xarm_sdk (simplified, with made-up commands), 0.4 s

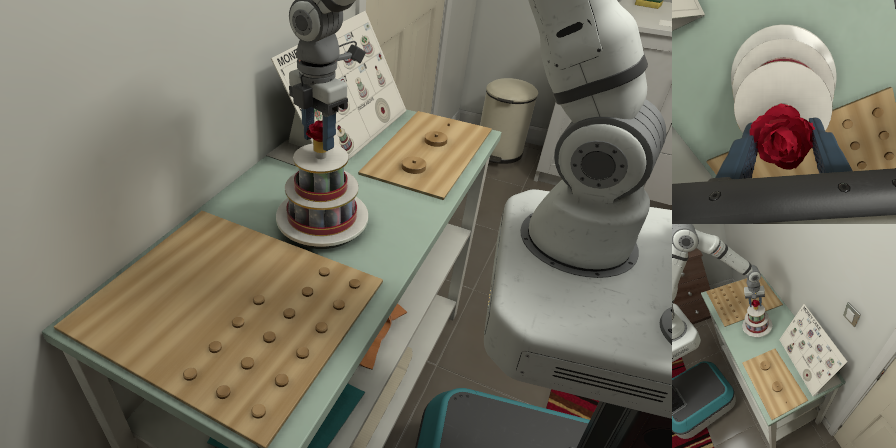R 547 -139 959, 0 0 -100, -86 50 0, 46. Base. Camera 238 690 1447, 25 -75 -62, -95 -32 0
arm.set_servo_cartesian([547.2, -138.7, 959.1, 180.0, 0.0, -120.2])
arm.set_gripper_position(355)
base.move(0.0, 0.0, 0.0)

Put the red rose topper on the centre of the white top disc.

arm.set_servo_cartesian([549.4, -143.2, 957.1, 180.0, -0.1, -172.0])
arm.set_gripper_position(317)
base.move(-0.1, 0.0, 0.0)
